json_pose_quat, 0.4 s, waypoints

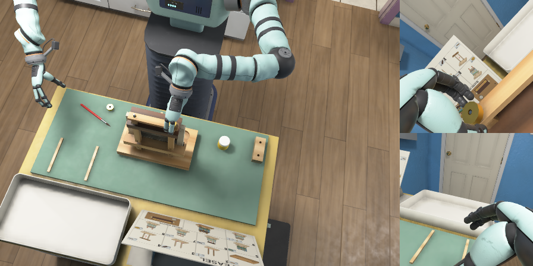R 493 -352 221, 19 59 -79, 98 -15 13, 79, tips 13 -7 104, 20 85 105, 5 85 105. L 541 64 319, -1 0 -100, -100 -1 1, 35, tips 13 -16 104, 20 -63 105, 6 -63 105. Base. Camera 999 161 1312, -41 -1 -91, -21 97 9
{"right": {"position": [0.493, -0.352, 0.221], "rotation": [0.165, -0.702, -0.633, -0.282], "gripper": 0.079, "thumb": [0.013, -0.007, 0.104], "index": [0.020, 0.085, 0.105], "middle": [0.005, 0.085, 0.105]}, "left": {"position": [0.541, 0.064, 0.319], "rotation": [0.002, 0.711, -0.704, -0.002], "gripper": 0.035, "thumb": [0.013, -0.016, 0.104], "index": [0.020, -0.063, 0.105], "middle": [0.006, -0.063, 0.105]}, "base": [0.000, 0.000, 0.000]}

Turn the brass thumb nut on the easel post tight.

{"right": {"rotation": [0.170, -0.700, -0.632, -0.287], "gripper": 0.081, "thumb": [0.013, -0.007, 0.105], "middle": [0.005, 0.086, 0.105]}, "left": {"position": [0.542, 0.063, 0.319], "rotation": [0.001, 0.922, -0.388, -0.003], "gripper": 0.036, "thumb": [0.013, -0.015, 0.104], "index": [0.020, -0.062, 0.105], "middle": [0.006, -0.062, 0.105]}}
